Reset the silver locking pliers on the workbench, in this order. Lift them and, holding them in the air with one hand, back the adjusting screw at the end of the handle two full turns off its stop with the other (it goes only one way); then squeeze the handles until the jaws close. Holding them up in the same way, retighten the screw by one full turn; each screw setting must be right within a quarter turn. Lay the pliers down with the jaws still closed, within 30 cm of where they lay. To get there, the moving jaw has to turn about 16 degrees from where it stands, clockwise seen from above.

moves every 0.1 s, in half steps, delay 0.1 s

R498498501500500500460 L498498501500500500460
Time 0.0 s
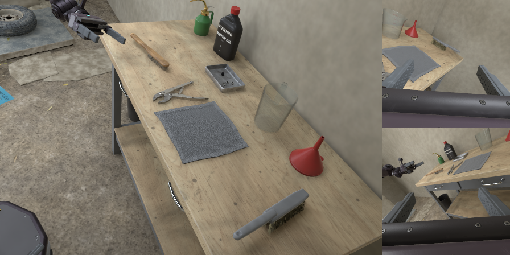C544 R445636316541507591581542460110e351578257 L462627466579507439445462425110e346590472

R501498508499498498460 L508502499502498508460
R502496520499496496460 L523508501507496521460
R506496532498494494500 L539514502513492534460
R507494542498492492460 L549518503516488543460
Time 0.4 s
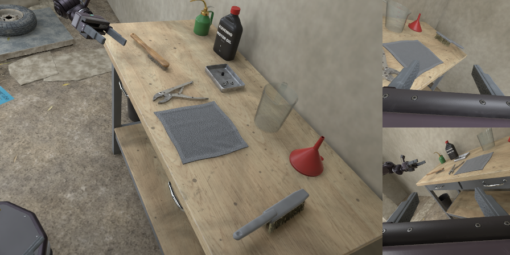C544 R446636319540507592583541461090e352578257 L466629467579518441451459423085e347590472

R509494548497490490460 L557520501518484549460
R511492553496488489460 L561522499519480553460
R511494560496486487468 L563522499521474552464
R512492563496486487500 L563520499521468552500e585494536
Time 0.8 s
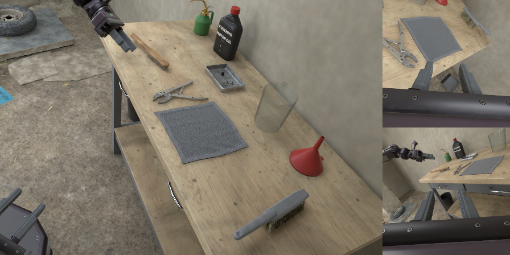C544 R449634330532506594589533467033e358580259 L479634467572554456478457412037e355589478

R512492563496486489500 L558518496522464548500e599492533
R512492563496486489500 L554516493524460543500
R512490563496488487500 L549514490526458536500
R511490560496488487500 L543510490530456528500
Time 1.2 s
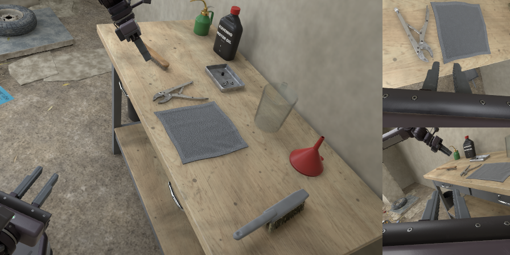C544 R452633345523506597594524477022e368581263 L493638465556581486517472406023e376587485

R510492556496488489500 L535510491532454521500e617494485
R510492556498488488500 L530510490536452514500e610516456
R510494556498488488500 L524512488542454505500
R508494552496488489500 L515516489545458496500
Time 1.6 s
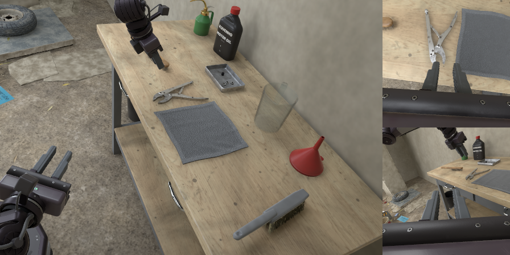C544 R455632358514507599598514485022e377581269 L501641463543587525551500414023e400586483

R506494546497490490500 L504526492544466488500
R505492541497492490500 L490538503538478481500
R503494537498492492500 L482546514529488478500e522454529
R503494535498492492500 L478552524515498476500e514446537
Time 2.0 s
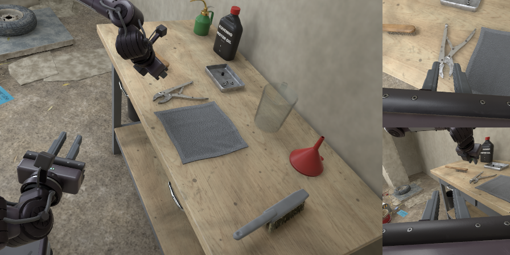C544 R457631368507508599599507492022e385580274 L502649463541570559570517431023e411587477

R504496532498494492500 L481554527503508478500
R505494528498494494500 L485548526494512483500
R504496524499494496500 L486538521489512487500
R502496518499496496500 L487532517490512489500
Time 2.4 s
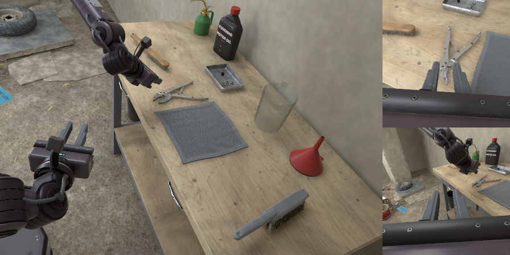C544 R459630375502510600600502498022e390579279 L499660469553562558569508428023e413575484

R500496515499498496500 L491522511491510490500
R500498506499498496500 L494510506
R498498501
R497498499500500500500
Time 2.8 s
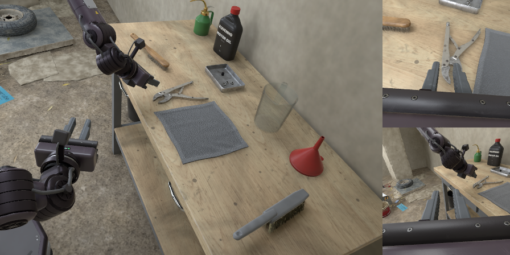C544 R460630378500511599600500500022e393579282 L498664472560562551565500424023e413570487

hold
hold
hold
R493496498 L495498497
R493496498
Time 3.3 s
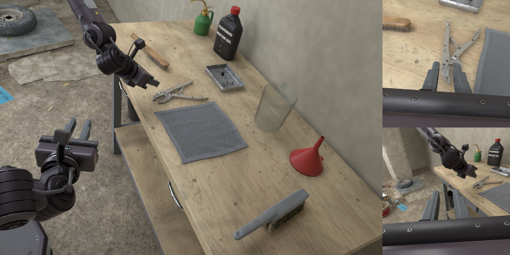C544 R460630378500511599600500500022e393579282 L498664471560562552565500424023e413570487

hold
hold
L512504511
L527512525
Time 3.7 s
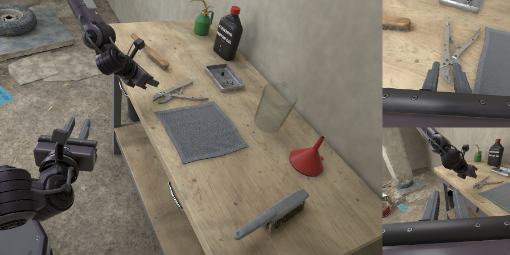C544 R459630378500511599600500500022e392579282 L498664471560562552565500424023e413570487

L538516532
L541516535
L538516534
L535516531
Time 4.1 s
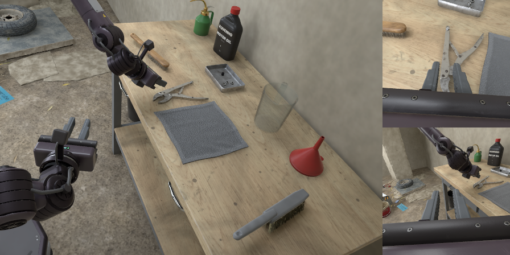C544 R459630378501511599600500499022e392579282 L506668478559562552565500424023e415573484

R495498497 L532514528
L528514527499500498500
L524516522
L518518517
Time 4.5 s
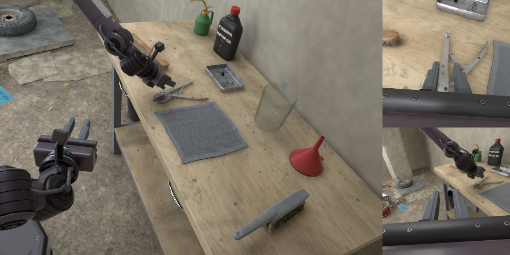C544 R459630378501511599600500499022e392579281 L514672485560561552565500424023e417577480

L512520511
L504522505
L500520500
L497518499
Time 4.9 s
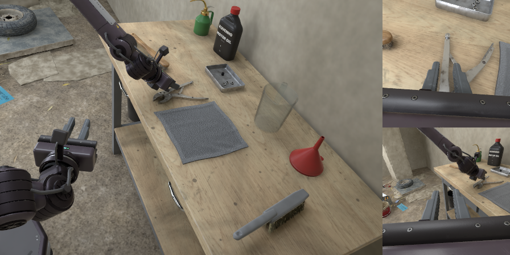C544 R459630378501511599600500499022e392579281 L517677488560561551565500424023e419581476

L497514499
L496510499
hold
hold
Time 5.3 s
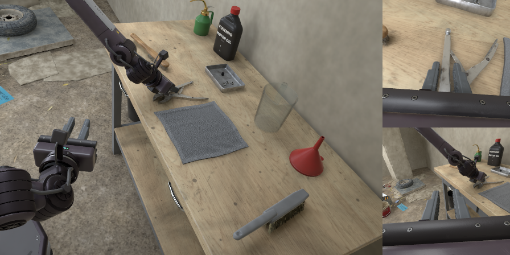C544 R459630378500511599600500500022e392579281 L517681488560561551565500424023e420584473

L498496501
hold
L497496499500500500477
hold
hold
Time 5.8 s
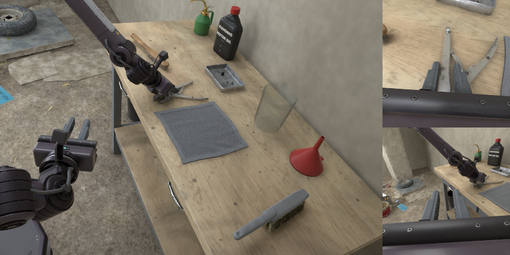C544 R459630378500511599600500500022e392579281 L517681488560562551565500424023e420584473

hold
hold
hold
R496498499500500506500 L497494499
R497498499501504542500 L497478499
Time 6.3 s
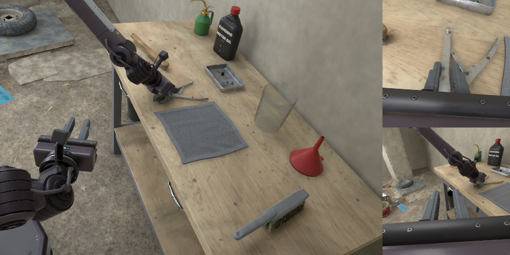C544 R459630378500511599600501500022e392579281 L517681488560562551565500424019e420584473

R497498499500508578500 L495458497500502500500
R496498499500510592500 L494436494499506498500
R494496500502510596500 L489422485499512498500
R493496498502510596500 L481416468499526496500
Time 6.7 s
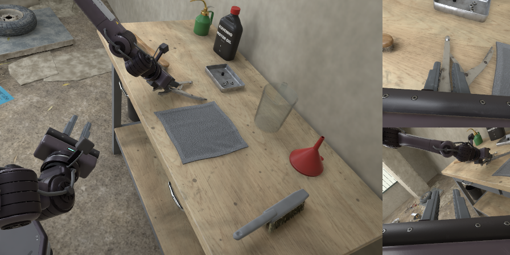C544 R459630378500510599583555494022e391581283 L517672487561562549563500422019e418579479

R495498497500510597500 L470424453498540494500
R495498497500510597500 L463442443498548494500
R496498499499510595500 L461460439498550494500
R497498499499510595500 L461470437498552494500
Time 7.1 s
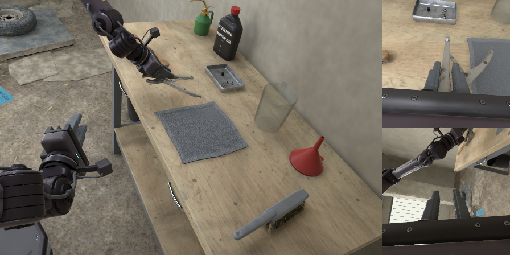C544 R459630377500510599523597490022e390585285 L510658477575560527536498407019e413562491

R497498499502510596500 L458472436498552494500
R497498499502510596500e504516532 L458470436496552495500
R496498499500510597500 L456472436496552495500
R496498499500510597500 L454472437498552494500
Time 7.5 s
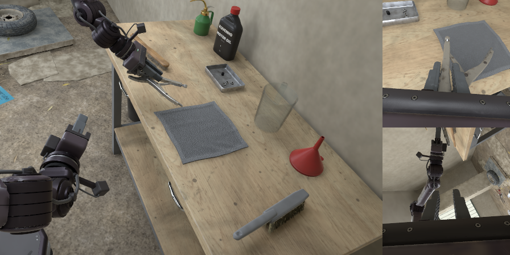C544 R459630378500510599451587491022e390589290 L502653463581558495498495400019e409552495

R496498499499510595500 L454472435498552494500
R496498499501510594500 L454470437496552495500
R496498499502510596500 L452472436496552495500
R496498499500510597500e507496510 L450472436498552494500
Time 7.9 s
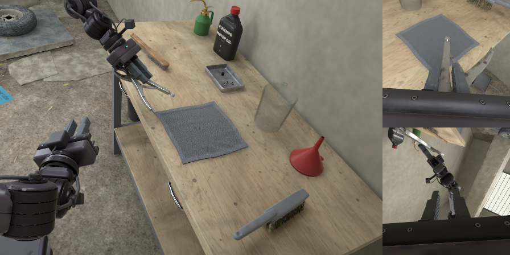C544 R459630378501510599405531497022e390591295 L492648449575555463459495409019e408545496

R496498499500510597500e507492502 L449472439498552494500
R497496497500510597500e507494502 L447472441496552495500
R495496497502510596500e508496504 L447474439497552497500
R496498499502510596500e506496504 L447474439497552497500
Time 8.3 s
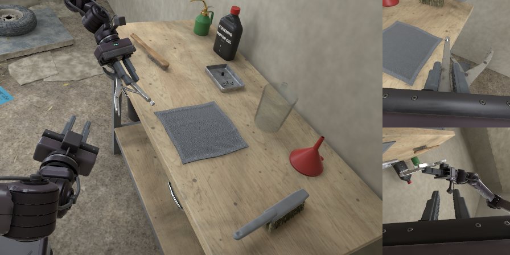C544 R459630378500511599409459505022e390591296 L481643436556552436427496432019e407540496

R496498499500510597500e505494503 L448472443496552495500
R496498499500510597500e506496504 L449472445499550496500
R495498497502510596500e506496506 L452474448499546496500
R496498499502510596500e506496504 L456478453497542497500
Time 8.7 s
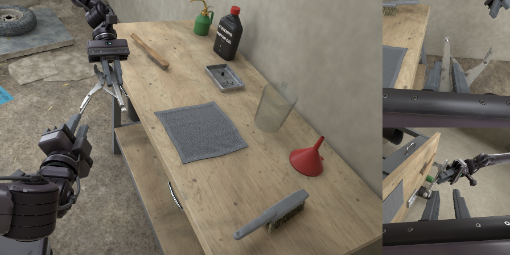C544 R459630378500511599461409510022e390591296 L470637424529550419407498465019e407538496

R496496499500510597500e506496504 L460480460497536497500
R496498499500510597500e506496506 L466480467497532499500
R496498499500510597500e506494506 L470484472499528498500
R496498499500510597500e505496503 L476488478499522498500
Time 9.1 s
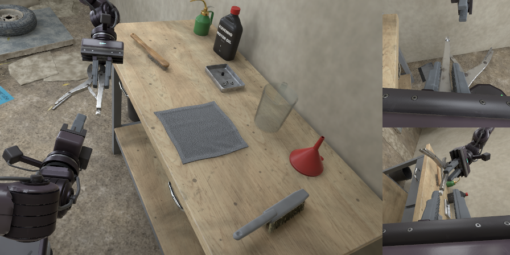C544 R459630378500511599533406510022e390592296 L462634416507549413400499491019e407539496

R496496499502510590500 L480488483499516498500
R495498497501506556500e506496506 L486492490
R496498499500502519500 L492496496498502501500
hold
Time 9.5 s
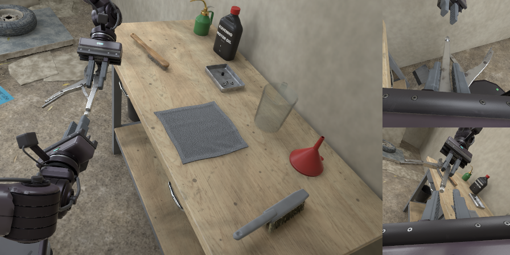C544 R459630378500511599577436507022e390592296 L459633413500548413400501501019e408540496

hold
R495498504 L497496499494500502500
R495498510 L497494497488500502500
R497500516 L497494497484500501500
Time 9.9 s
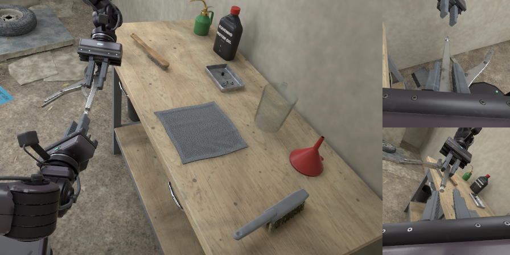C544 R459630378500511599577436507022e390592296 L459633413499545411400500501019e408541496

R496500520 L495492497481500500500
R495500525 L496494499483498499500
R496500527 L496494499487498500500
R498500528
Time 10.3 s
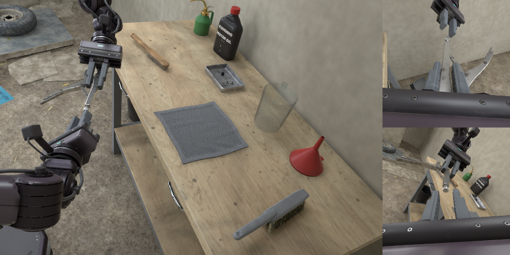C544 R459630383500511599577436507022e391593299 L459632413500534406400500500019e409544496

R497500528
R496500527
R497500522
R497500516
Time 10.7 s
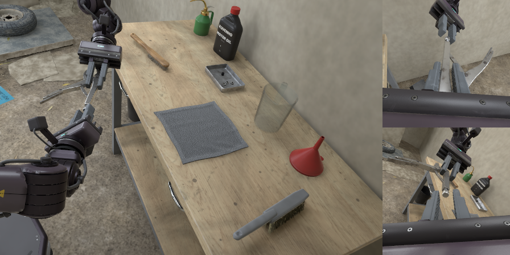C544 R460631390500511599576436507022e391593302 L459632413500532405400500500019e409545496

R495500510 L497496499
hold
hold
hold
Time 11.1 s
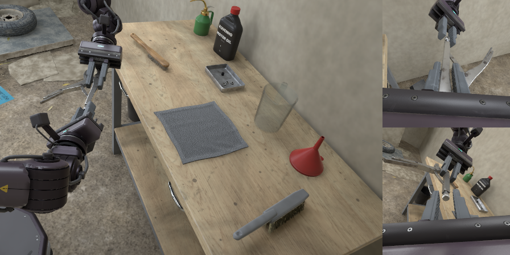C544 R460631392500511599576436507022e392593304 L459632413500532405400500500019e409545496

hold
R496500499502502499478
hold
R496498499500500500500
R497498499499498492500
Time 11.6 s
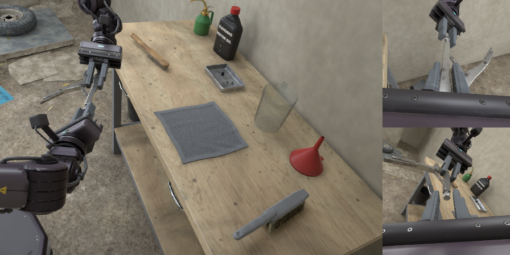C544 R460632392501510599576436506016e391594304 L459632413500532405400500500019e409545496

R497498499500496454500
R495498497500492414500
R495496497498490396500
R495498497499488393500
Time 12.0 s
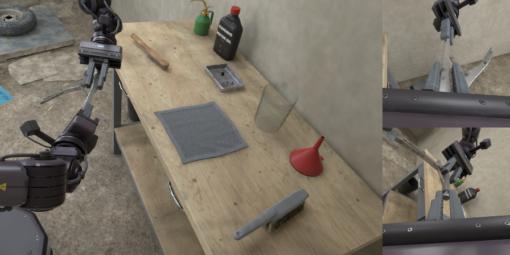C544 R460632392501510599541409509010e391593302 L459632413500533405400500500019e409545496

R495498497499488393500
R496498499499490393500
R497498499499490391500e510478478
R497498499499488391500
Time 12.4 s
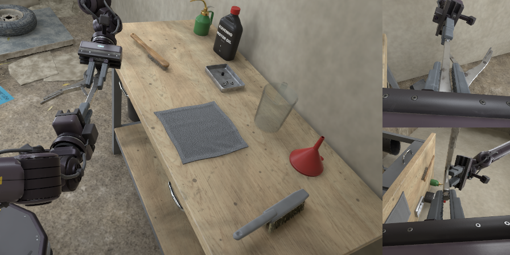C544 R460632392501510600461408509010e392591297 L459632413500533406400500500019e409545496

R495498497497488394500
R495500497497490394500
R496500499499490393500
R497498499499490393500
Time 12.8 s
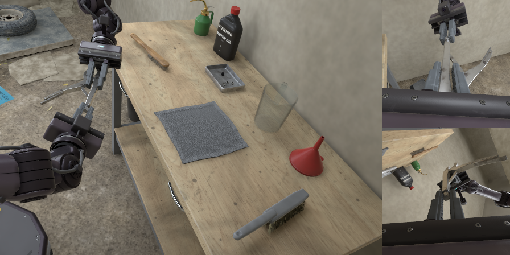C544 R460632392501510599406466504010e393586292 L459632413500533406400500500019e409545496

R497498499499490391500
R497498499499488391500
R497500499499488393500
R496500499499490393500
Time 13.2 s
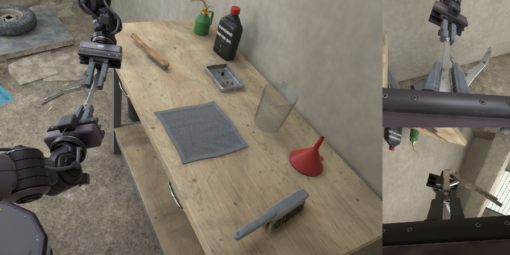C544 R460631392500510599412547496010e395582290 L460632413500533406400500500019e409545496

R496498499499490393500
R497498499499490393500
R497498499499490393500
R497498499499490393500
